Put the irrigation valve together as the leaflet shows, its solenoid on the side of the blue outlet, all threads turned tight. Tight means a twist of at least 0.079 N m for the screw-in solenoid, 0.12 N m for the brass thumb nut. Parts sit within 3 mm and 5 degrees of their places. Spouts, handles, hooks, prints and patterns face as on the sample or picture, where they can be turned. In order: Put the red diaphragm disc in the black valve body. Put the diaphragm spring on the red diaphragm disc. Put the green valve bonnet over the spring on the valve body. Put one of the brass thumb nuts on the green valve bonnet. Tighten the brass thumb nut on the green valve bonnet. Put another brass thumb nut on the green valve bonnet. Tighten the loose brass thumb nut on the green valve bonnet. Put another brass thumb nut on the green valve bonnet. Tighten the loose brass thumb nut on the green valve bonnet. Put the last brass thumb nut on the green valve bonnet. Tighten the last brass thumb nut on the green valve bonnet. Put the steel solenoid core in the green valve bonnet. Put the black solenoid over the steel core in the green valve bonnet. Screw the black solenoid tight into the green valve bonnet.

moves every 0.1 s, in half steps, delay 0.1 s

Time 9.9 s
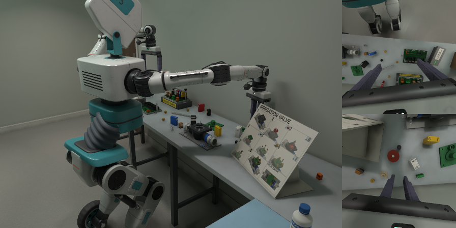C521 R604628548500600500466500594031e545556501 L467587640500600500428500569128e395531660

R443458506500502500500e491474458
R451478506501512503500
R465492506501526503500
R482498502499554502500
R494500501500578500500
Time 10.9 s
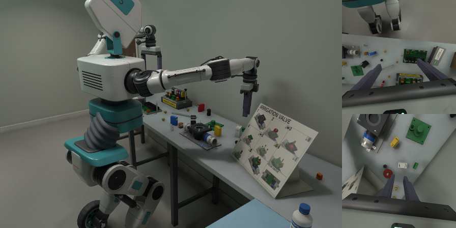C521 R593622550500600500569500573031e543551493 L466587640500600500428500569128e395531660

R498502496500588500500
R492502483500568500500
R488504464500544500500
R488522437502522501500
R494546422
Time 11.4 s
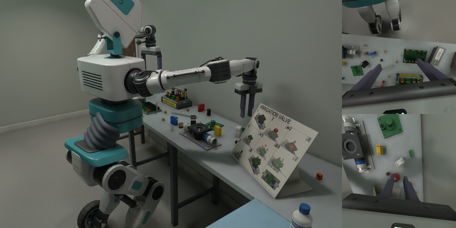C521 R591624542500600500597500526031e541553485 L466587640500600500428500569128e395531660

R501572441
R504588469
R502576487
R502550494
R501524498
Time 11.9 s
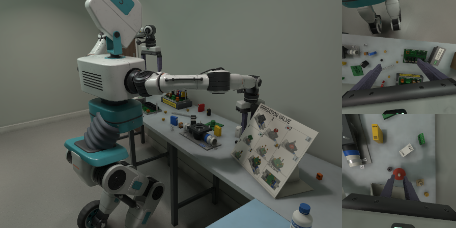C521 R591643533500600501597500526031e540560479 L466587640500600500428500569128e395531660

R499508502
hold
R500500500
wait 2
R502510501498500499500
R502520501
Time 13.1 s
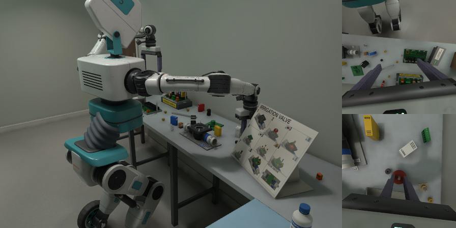C521 R591652533500600500597500526031e541563481 L467587640500600500428500569128e395531660

hold
R500500500
R501500498500500500477
R500500500
hold
hold
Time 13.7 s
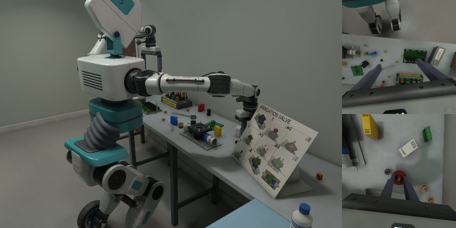C521 R591653533500600500597500526012e541563481 L466587640500600500428500569128e395531660

hold
hold
R500500500500500500497
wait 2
R500484500
R500464500
R497436501
R493416503
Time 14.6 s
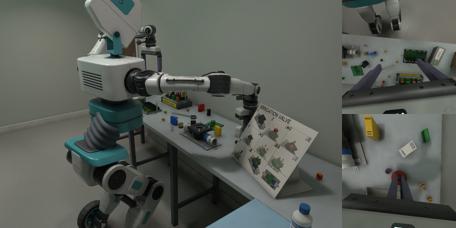C521 R591647533500600500596500526010e540562479 L466587640500600500428500569128e395531660

R482408505500490500500
R468410508499478502500
R449420512499470502500
R433434518499464502500
R420454520499462502500
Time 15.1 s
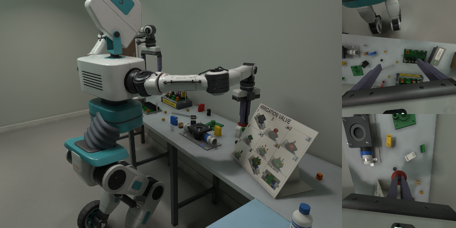C521 R582623536500600500590499543010e537558474 L466587640500600500428500569128e395531660

R411472523499462502500
R406486523499464502500
R405494524499464502500e493496488
R405502524501462503500e496494495
R413508524501464503500
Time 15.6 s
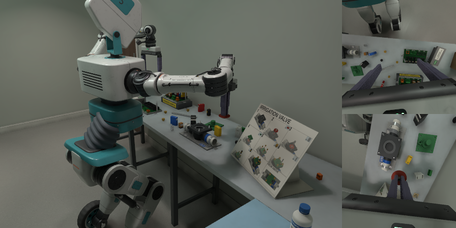C521 R557617542501600499569500572010e535558470 L466587640500600500428500569128e395531660

R442522515501470503500
R474530507501474503500
R492520502501472503500
R497506501499468502500
R500500500500480500500
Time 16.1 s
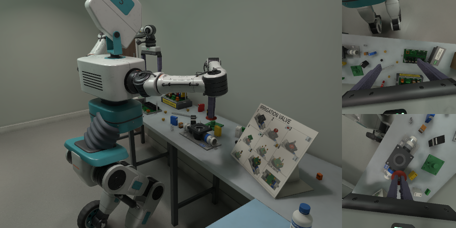C521 R546622545500600500545500590010e536559471 L467587640500600500428500569128e395531660

R502500501
hold
hold
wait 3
R485508505
R471518512502500501500
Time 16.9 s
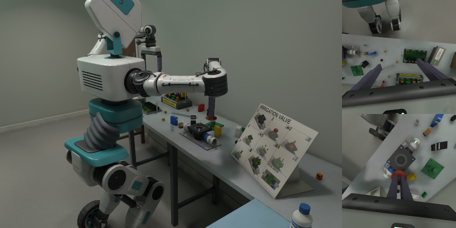C521 R546622545500600500540500592010e536559471 L466587640500600500428500569128e395531660

R455526521
R444532523
R451528520
R465522513
R481520507
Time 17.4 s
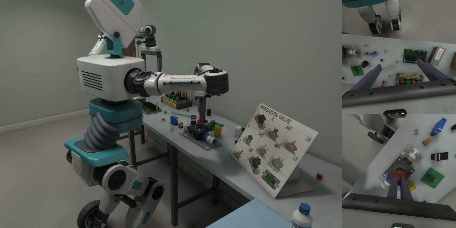C521 R534629550500600500539500592010e538559475 L466587640500600500428500569128e395531660

R493522503e502496508
R500522500
R502522501
R500524500
R500522500
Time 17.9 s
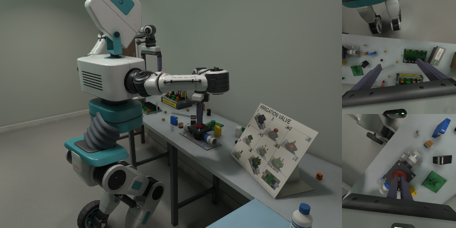C521 R532636551500600500540500592010e539559476 L466587640500600500428500569128e395531660

R500512500
hold
R500502500
hold
R500502500500498500513 L499500502500498500500
L495500508500488500500
R500500500500500500500 L490502520500478500500
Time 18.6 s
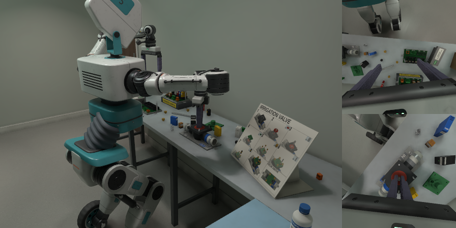C521 R532638551500600500539500592010e539559476 L466587641500600500427500568128e394531661

R499484502 L480502535500470500500
R495462504500500500514 L473502545500466500500
R479440515 L478502538500470500500
R463430528 L486502525500476500500
R441446543e514454559 L492500512
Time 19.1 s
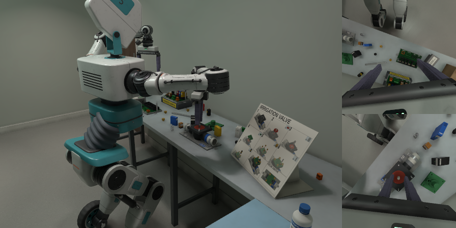C521 R529628553500600501539500592037e540555480 L461587650500600500411500545128e387533662

R426472555 L498500503502496501500
R418490559
R416500562
R416510562e503466605
R421524558
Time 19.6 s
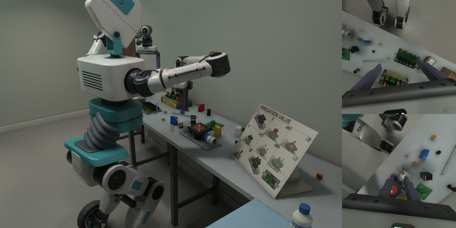C521 R508623569500600500539500592037e543544506 L460587651500600501409500542128e388533662

R436550547
R455572533
R476564518
R493544507
R499524502
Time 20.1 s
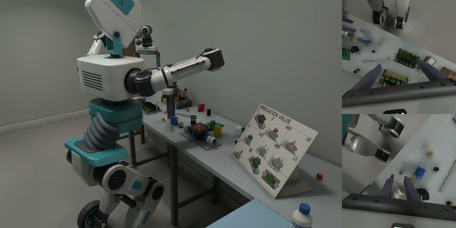C521 R495637578500600500539500592037e543548524 L460587651500600501409500542128e388533662

R500510500
hold
hold
R502500501
hold
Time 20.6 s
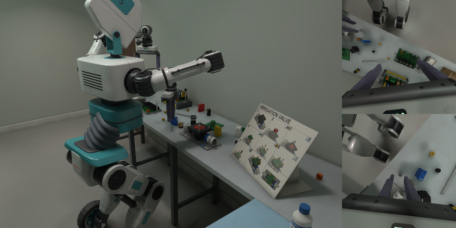C521 R495639578500600500539500592037e543549524 L460587651500600500409500542128e387533662

hold
hold
R501516503
R500536507e498510518
R500554507
R501562506
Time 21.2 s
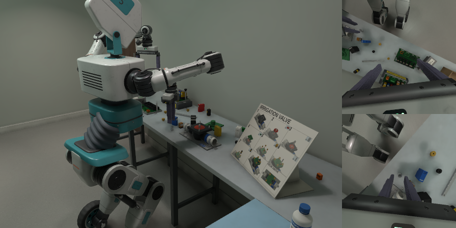C521 R495644579500600500539500592037e543551528 L460587651500600500409500542128e388533662

R502552501
R500532500
R500514500501500498500
R500504500
hold
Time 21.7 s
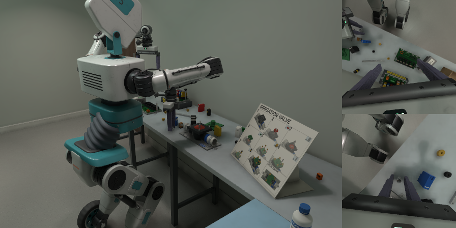C521 R496654580500600500539500592037e543556530 L460587651500600500409500542128e388533662

R500500500500500500477
hold
hold
hold
hold
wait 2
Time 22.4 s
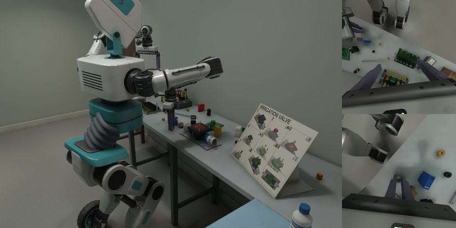C521 R495654580500600500539500592016e543556530 L460587651500600500409500542128e388533662

hold
R500500500500500500497
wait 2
R500484500
R500464500
R501436498
R506416494
R515408488e499452454
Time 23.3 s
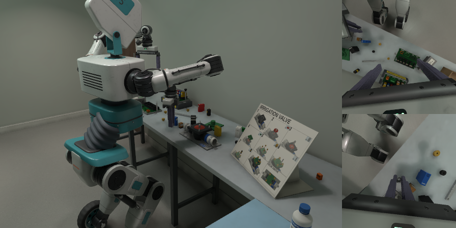C521 R496644579500600501539499592016e543549525 L460587651500600500409500542128e388533662

R526410479e498456441
R540420469e500472423
R552434457e500488412
R564452449e500506405
R572466444e497516402
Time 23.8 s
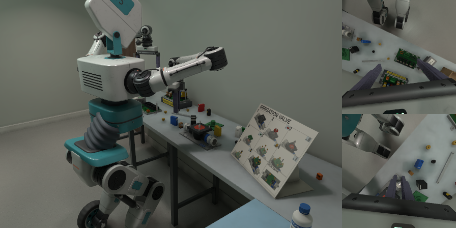C521 R506622571500600501539499592016e543544502 L460587651500600500409500542128e387533662

R576480442e491524404
R577488440
R577496440
R572504444
R547516464
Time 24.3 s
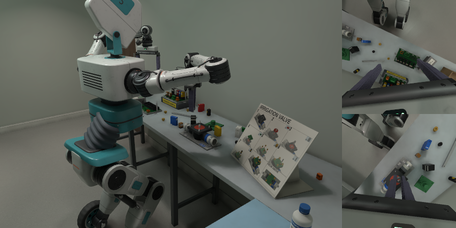C521 R527617554500600501539499592016e538553478 L460587651500600500409500542128e387533662

R520526484
R508520495
hold
hold
hold
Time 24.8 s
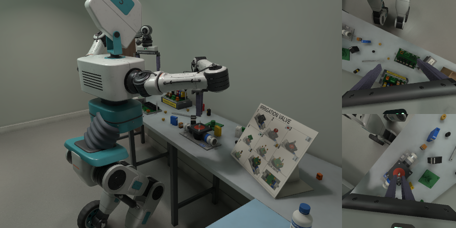C521 R532621551500600500539500592016e538556476 L460587651500600500409500542128e387533662

hold
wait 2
R500510500
R502520501
R502534501499500502500
R500542500
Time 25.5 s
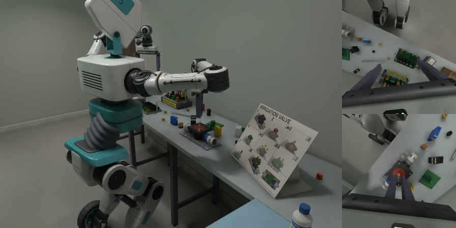C521 R532626551500600500539500592016e538557476 L460587651500600500409500542128e387533662

R500536500
R500526500
R500522500
R500522500
R500522500
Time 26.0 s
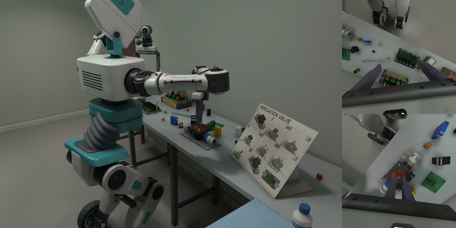C521 R532634551500600500539500592016e539559477 L460587651500600500409500542128e387533662

R498520499
R500512500
R500504500e499494497
hold
hold
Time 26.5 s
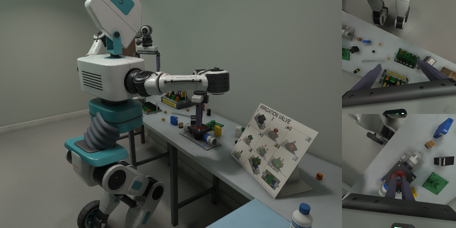C521 R532637551500600500539500592016e539559477 L460587651500600500409500542128e387533662

R500500500500500500513
hold
hold
hold
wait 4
R501496503
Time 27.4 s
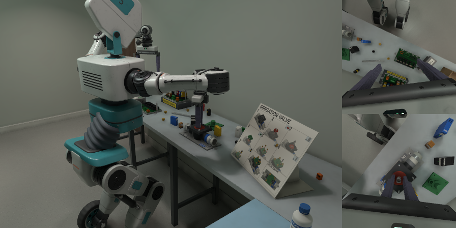C521 R532637551500600500539500592029e539559477 L460587651500600500409500542128e388533662

R501480503
R505462508500500500518
R519444526
R532436550
R545456570
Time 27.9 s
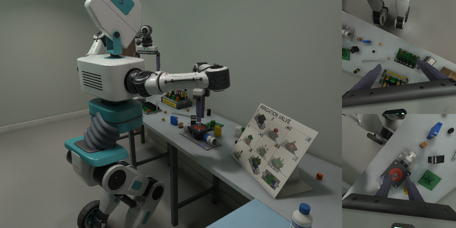C521 R536625557500600500539500592047e540554482 L460587651500600501409500542128e388533662

R554482585e519470584
R558496590e515472591
R560502591
R558516590
R555534584
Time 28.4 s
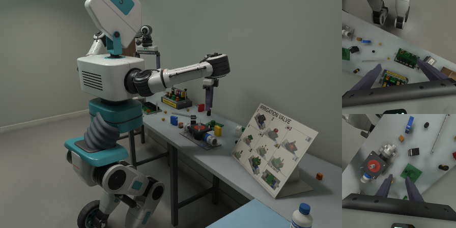C521 R551624582499600499539501592047e544549508 L460587651500600501409500542128e388533662

R542560563
R529582543
R517574521
R507552504
R501528498
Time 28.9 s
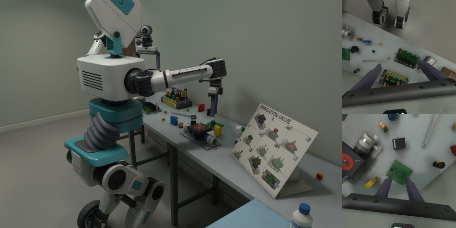C521 R558640592499600499539501592047e545557520 L460587651500600501409500542128e388533662

hold
R500502500
hold
hold
R500510500501500498500e499494502
R500522500e499500504
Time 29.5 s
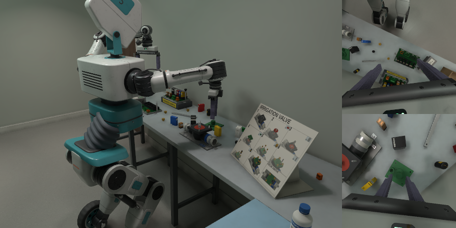C521 R558642592500600500539500592047e545557520 L460587651500600500409500542128e387533662

R499530502
R499534502
R500530500
R500520500
R501510498
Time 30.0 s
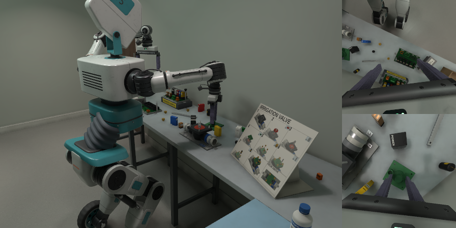C521 R558650592500600500539500592047e545560522 L460587651500600500409500542128e388533662

hold
R500500500
R500500500500500500474
hold
hold
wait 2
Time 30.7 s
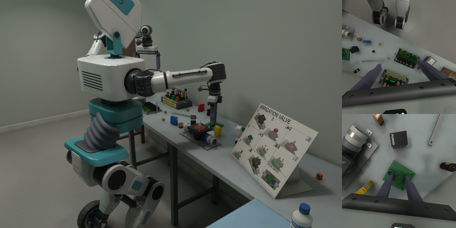C521 R558651592500600500539500592026e545560521 L460587651500600500409500542128e388533662

hold
hold
R500500500500500500492
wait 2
R500482500
R500460500
R497430498
R494408491
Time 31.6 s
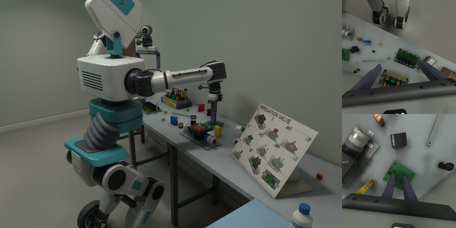C521 R558645592500600500539500592026e545557520 L460587651500600500409500542128e388533662

R487400480
R478408464
R467422448500490500500e495464442
R458438432499478502500
R452456421499468502500
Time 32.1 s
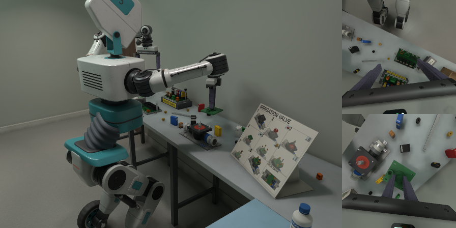C521 R552620582501600501534498594026e544547505 L460587651500600500409500542128e388533662

R449474414497464501500
R448486411497462501500
R449494417499464502500
R463506440499470502500
R480516465497470501500
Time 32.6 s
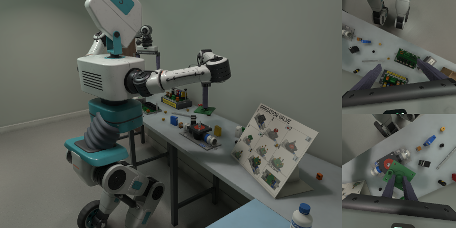C521 R538614560501600502501498600026e540552483 L460587651500600500409500542128e387533662

R491514485497452501500e495500492
R498506496499432502500
R500500500499424502500
R500500500498424499500
R500500500498424499500
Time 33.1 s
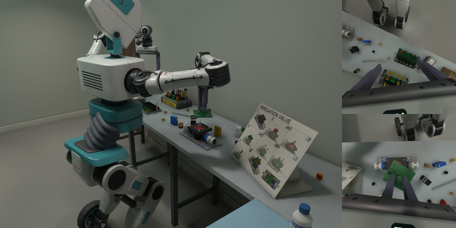C521 R537617557500600500447500585026e540553482 L460587651500600500409500542128e387533662

R500498500500428500500
R500500500500456500500
R500500500500486500500
R500500500500498500500
hold
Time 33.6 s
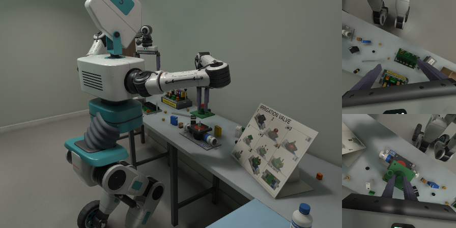C521 R537617557500600500417500556026e540554482 L460587651500600500409500542128e388533662

hold
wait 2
R494506494
R490512486
R485524476
R481532471
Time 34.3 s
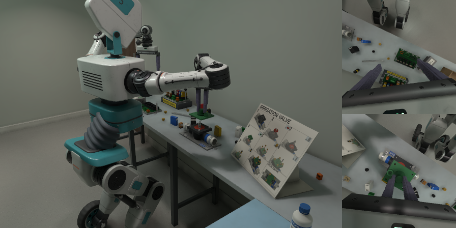C521 R535620554501600500417500556026e539556478 L460587651500600500409500542128e388533662

R485530479
R494524491
R497520498
R498518499
R500514500e499496497
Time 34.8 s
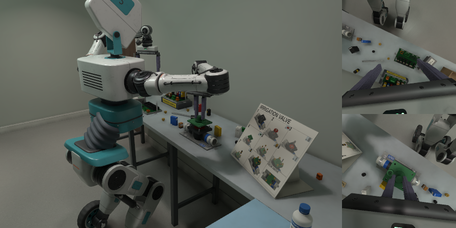C521 R532627551500600500417500556026e538559476 L460587651500600500409500542128e387533662

R500512500
R502510501
R500510500
R500506500
hold
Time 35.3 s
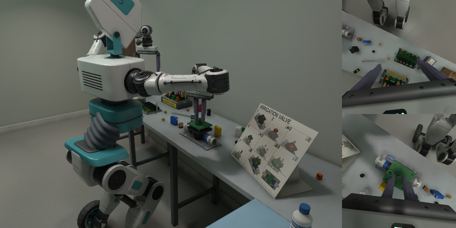C521 R533630551500600500417500556026e538558476 L460587651500600500409500542128e388533662

hold
R500508500
R500514500
R500516500
R500514500
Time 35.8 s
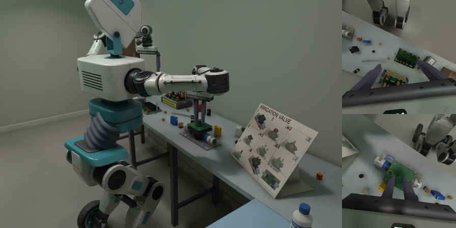C521 R533632551500600500417500556026e539559476 L460587651500600500409500542128e388533662

R500508500
R500504500500500500500
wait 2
R500504500500500500513 L509512501500492500460
L519526500500484500460
R500496500 L535546501500480500460e526506500
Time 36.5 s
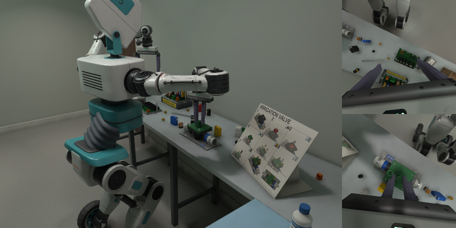C521 R533633551500600500417500556026e539559476 L462589651500600500407500538128e389534662

R500484500 L548564503500478500500e540512500
R500464500 L553574503500476500500e547520502
R501452498 L554576502501474498460e549526501
R500460500 L554576502499474497460e549526498
R500474500 L551578502499476497473
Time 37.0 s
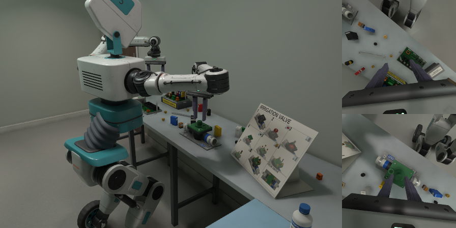C521 R533625551500600501417500556039e538557475 L475608651499600500401499516057e403539662

R500488500 L544582502501476498500
L537584502501476498500
R500500500 L525586502501476498500
L516582501501476498500
L509562501501480498500
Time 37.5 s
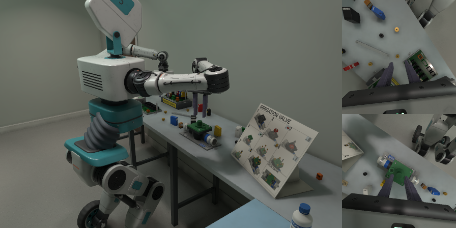C521 R533622551500600500417500556039e538557475 L485631652499600500400499492040e413550662

L503538499500484500500
L500518500
hold
L500500500
hold
hold
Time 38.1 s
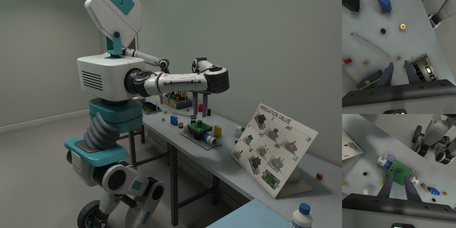C521 R533622551500600500417500556039e538557475 L486639652499600500402499483040e414552662

L501518496
L503538492499500497500
L502558494
L502566497e513528499
L501556498e514524497
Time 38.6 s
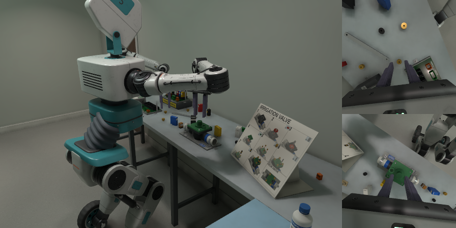C521 R533622551500600500417500556039e538557476 L486651650500600500402500483040e416558662

L500534500e506514499
L497516501
L500504500
hold
L500498500500500500475
hold
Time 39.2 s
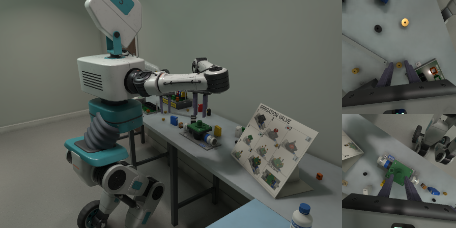C521 R533622551500600500417500556039e538557475 L486655650501600500402501483040e417560662

L500500500
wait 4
L500500500500500500495
hold
hold
L500484500
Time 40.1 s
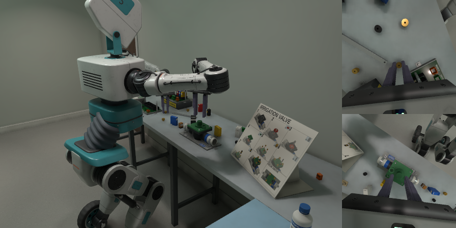C521 R533622551500600500417500556039e538557475 L486655650501600500402501482018e417560662

L500464500
L500438500
L500416500499498502500
L500404500499488502500
L501404503500478500500
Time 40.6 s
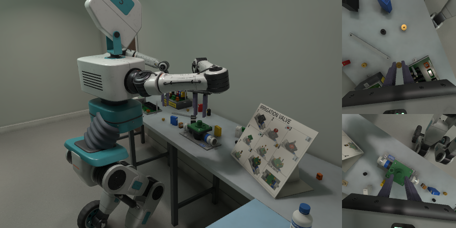C521 R533622551500600500417500556039e538557476 L486637650500600500402500478018e414551662

L510414518500470500500
L518430535499466502500
L521460538499470502500
L517486533502476501500
L510498518503486499500
